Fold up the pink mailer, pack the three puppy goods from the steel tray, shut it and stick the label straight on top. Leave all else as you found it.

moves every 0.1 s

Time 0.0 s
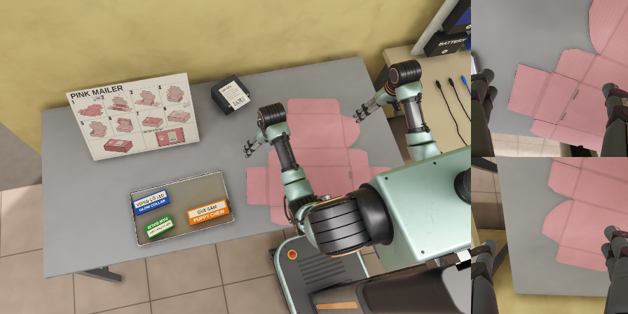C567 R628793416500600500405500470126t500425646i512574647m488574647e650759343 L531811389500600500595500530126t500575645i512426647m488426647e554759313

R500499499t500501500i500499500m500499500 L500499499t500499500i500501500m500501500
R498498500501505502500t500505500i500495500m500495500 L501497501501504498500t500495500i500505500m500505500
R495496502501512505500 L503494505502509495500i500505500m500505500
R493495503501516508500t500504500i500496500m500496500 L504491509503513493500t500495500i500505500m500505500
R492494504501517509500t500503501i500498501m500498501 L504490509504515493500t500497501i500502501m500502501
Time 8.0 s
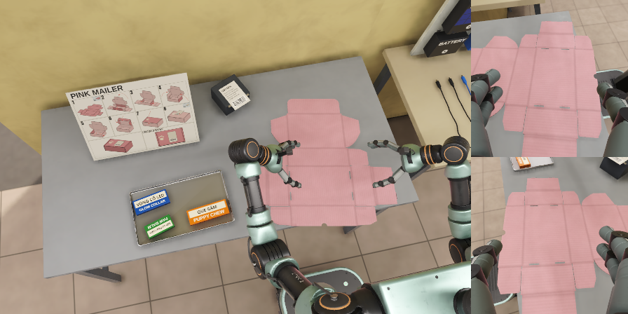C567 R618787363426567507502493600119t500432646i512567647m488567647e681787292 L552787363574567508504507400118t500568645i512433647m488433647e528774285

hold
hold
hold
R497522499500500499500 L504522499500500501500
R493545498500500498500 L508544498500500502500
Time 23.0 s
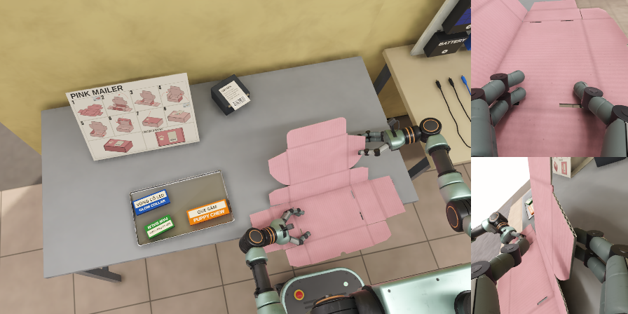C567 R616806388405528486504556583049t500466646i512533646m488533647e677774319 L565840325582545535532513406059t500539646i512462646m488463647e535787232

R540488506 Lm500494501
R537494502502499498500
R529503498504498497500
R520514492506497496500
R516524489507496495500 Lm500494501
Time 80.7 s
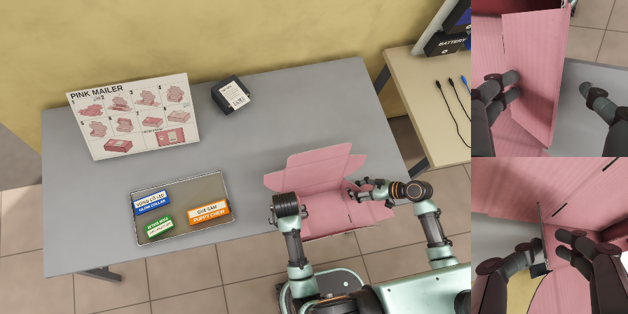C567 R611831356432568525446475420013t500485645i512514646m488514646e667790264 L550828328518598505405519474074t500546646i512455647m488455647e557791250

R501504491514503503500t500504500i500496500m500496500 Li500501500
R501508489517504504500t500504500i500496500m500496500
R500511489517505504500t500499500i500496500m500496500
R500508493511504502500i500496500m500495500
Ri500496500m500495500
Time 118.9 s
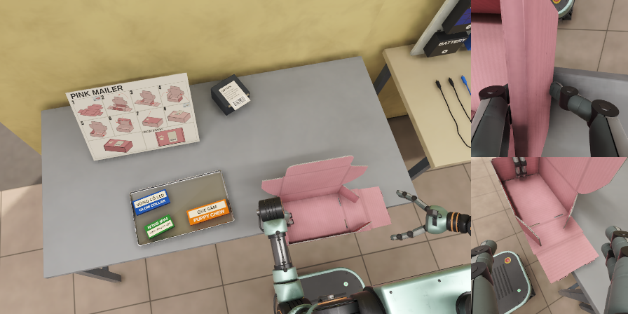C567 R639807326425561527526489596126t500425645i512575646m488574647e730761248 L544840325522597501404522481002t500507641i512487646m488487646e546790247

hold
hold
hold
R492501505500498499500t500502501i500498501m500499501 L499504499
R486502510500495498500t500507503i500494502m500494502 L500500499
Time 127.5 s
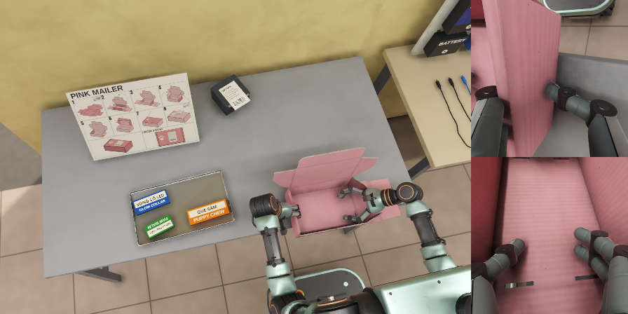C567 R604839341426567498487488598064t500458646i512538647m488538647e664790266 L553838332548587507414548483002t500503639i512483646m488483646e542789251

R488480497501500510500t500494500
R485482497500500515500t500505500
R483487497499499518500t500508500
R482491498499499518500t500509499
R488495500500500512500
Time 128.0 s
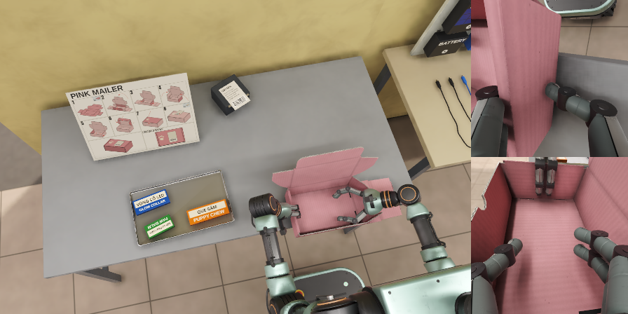C567 R596830339412547497489486598062t500459646i512538647m488538647e664790265 L553838332549587507415549483002t500503639i512483646m488483646e541789251

Rt500502500
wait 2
R500501501
hold
R500501501
R500501502
hold
R500501502
hold
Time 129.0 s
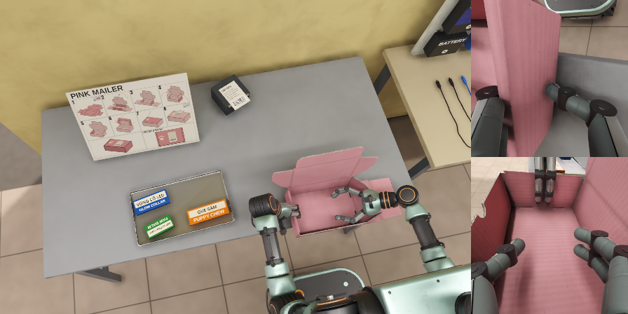C567 R595830339410543498490485598060t500461646i512538647m488538647e665790265 L553838332549587507415549483002t500503639i512483646m488483646e541789251

R502498501499500500500t500499500i500502500m500501500
R512484501498499502500
R523470501497498504500t500497500i500503500m500503500
R531467502496498504500
R534472503495497505500t500496500i500504500m500504500
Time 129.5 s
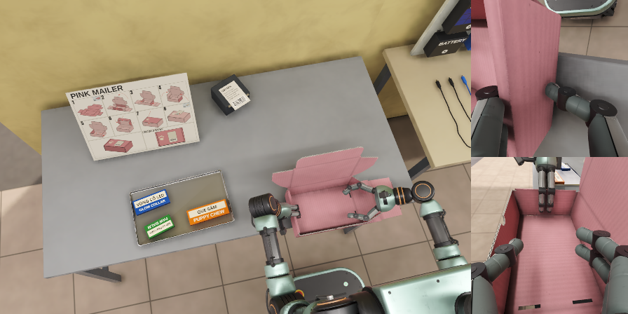C567 R605818339408539494489489599065t500458646i512540647m488540647e674791265 L553838332549587507415549483002t500503639i512483646m488483646e541789251

R538485505495497506500
R542496508495497507500t500496500i500504500m500504500
R546501510494497507500
R546502511494497508500t500497500i500503500m500504500
R546505511494497508500
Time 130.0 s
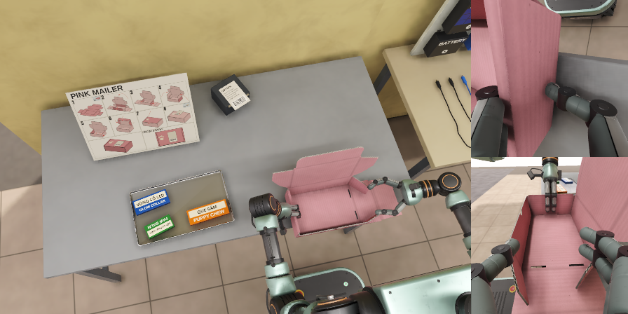C567 R628816343405526486484496599074t500454646i512545647m488545647e696787274 L553838332549587507415549483002t500503639i512483646m488483646e541789251

R542507511494497507500i500502500 L502513499
R526505508
R508502503499499501500
hold
hold
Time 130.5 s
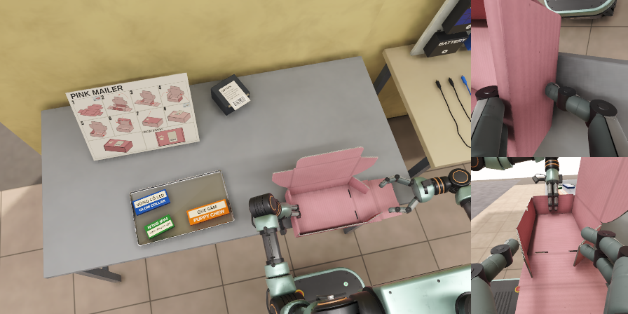C567 R637817344404521482482500598076t500453646i512546647m488546647e703784279 L553838332549587507415549483002t500503639i512483647m488483646e541789251

hold
hold
Rt500496500i500503500m500503500
Rt500482499i500518499m500517499
Rt500463492i500535494m500533494
Rt500454483i500548484m500547485
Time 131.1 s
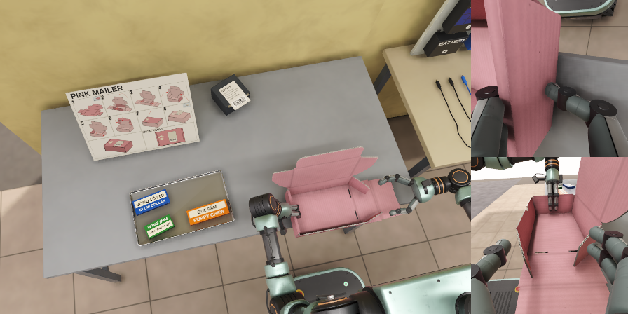C567 R637817344404521482482500598109t500436645i512562646m488562646e703784279 L553838333549587507415549483002t500503639i512483646m488483646e541789251

Rt500464482m500541482
Rt500478486i500523487
Ri500511493
hold
hold
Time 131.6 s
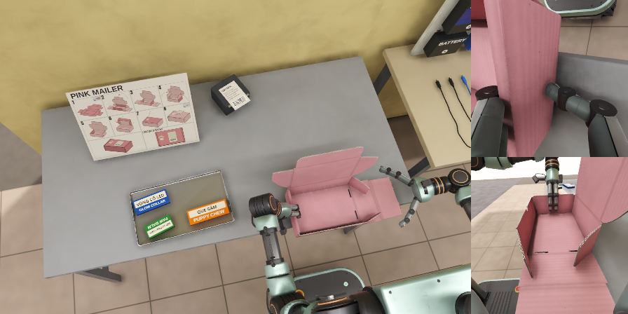C567 R637817344404521482482500598126t500399627i512602629m488602629e703784279 L553838333549587507415549483002t500503639i512483646m488483646e541789251

R486517503t500499499
R472532505
R464534504 L502513499
R465526502
R466518498
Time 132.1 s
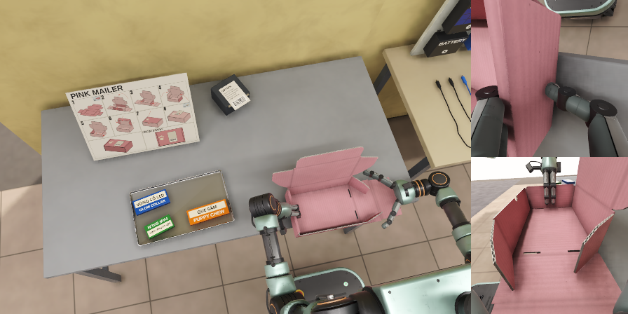C567 R624829345404520482482500598126t500398626i512603629m488602629e688788283 L553838333549587507415549483002t500503639i512483647m488483646e541789251

R467511496
R471507496
R478505497
R487503499
hold
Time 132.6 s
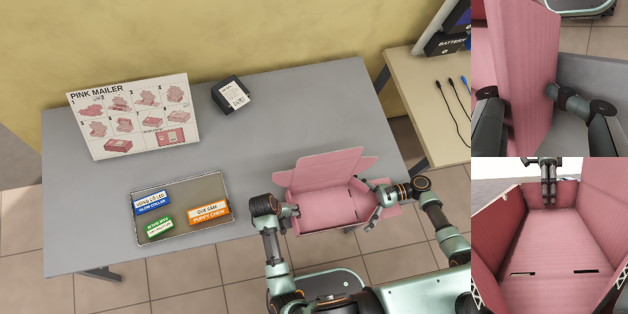C567 R611833343404521482482500598126t500398626i512603629m488602629e679790282 L553838333549587507415549483002t500503639i512483647m488483646e541789251

R499501501
hold
Rm500495503
R500500501m500487509
R501500501m500492505
Rt500505503i500496503m500501500
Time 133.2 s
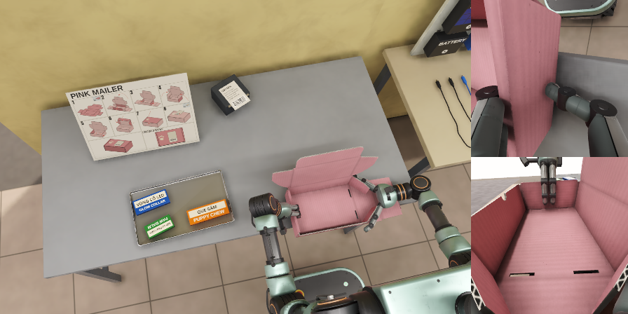C567 R611833344404521482482499598126t500398626i512603628m488596633e679790282 L553838333549587507415549483002t500503639i512483647m488483646e541789251

R501501500t500505504m500503498
R502501500t500505504i500496503m500501499
Rt500502502i500496503m500498501
Ri500495503m500497502
R500500501i500495504
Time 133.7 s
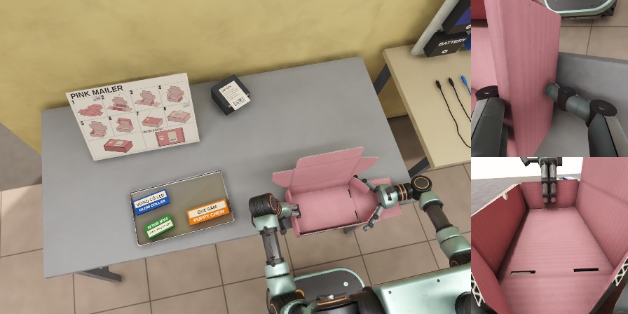C567 R612833343404521482482500598126t500403630i512600630m488597632e680790282 L553838333549587507415549483002t500503639i512483647m488483646e541789251

Rt500501501i500495504m500497502
hold
hold
Ri500495503m500497502
hold
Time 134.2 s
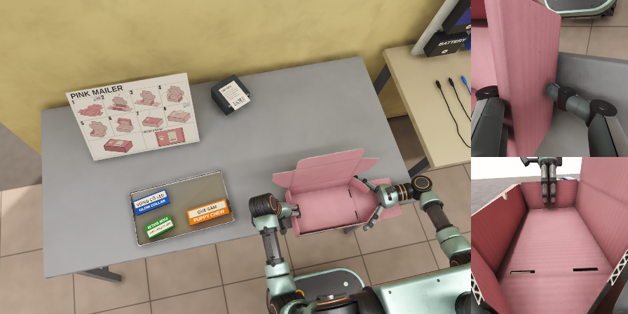C567 R612833343404521483482500598126t500404631i512598632m488595633e680790282 L553838333549587507415549483002t500503639i512483647m488483646e541789251

Rm500497502
Rm500496502
Rt500501501m500496503
Ri500496503
Rm500496503
Rm500495503
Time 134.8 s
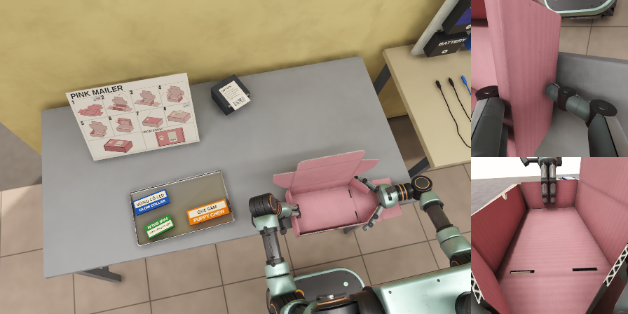C567 R612833344404521483482499598126t500405631i512596633m488594634e680790282 L553838333549587507415549483002t500503639i512483647m488483646e541789251

R499500501
hold
R498500502t500501500i500496502
Rt500501501
Rm500496502
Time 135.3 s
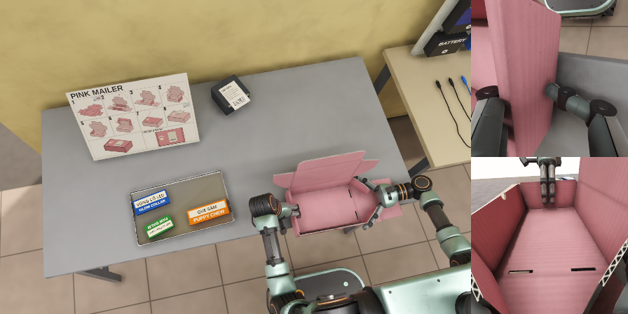C567 R612833344404521483482499598126t500405632i512594634m488592635e680789282 L553838333549587507415549483002t500503639i512483647m488483646e541789251

hold
Rt500503502i500495503m500494503
hold
hold
Ri500495503m500494503
Rt500502502m500493504
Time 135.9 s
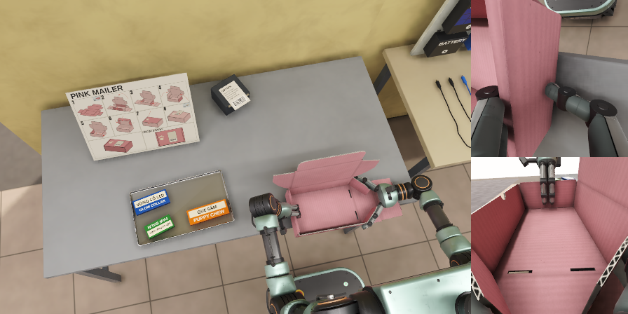C567 R612833344404521483482499598126t500407633i512593634m488590636e680789282 L553838333549587507415549483002t500503639i512483647m488483646e541789251

R499501500t500503502i500494503
Rm500492504
Rt500504503i500493504m500490505
Rt500505503
Ri500493504m500490505
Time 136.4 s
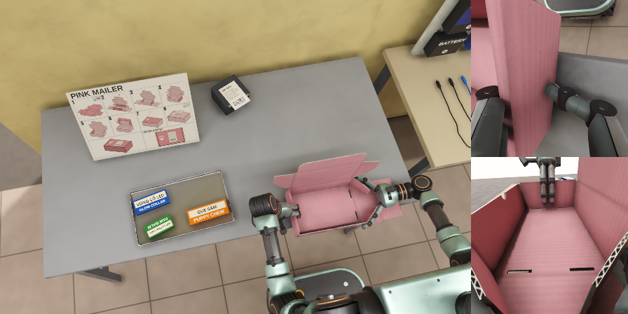C567 R612833344404521483482499598126t500408634i512591635m488588637e680789282 L553838333549587507415549483002t500503639i512483647m488483646e541789251

Rt500506503i500493504m500489506
Ri500493504m500488506
Rt500506503i500493504m500487506
Ri500493504m500487507
Rt500505503
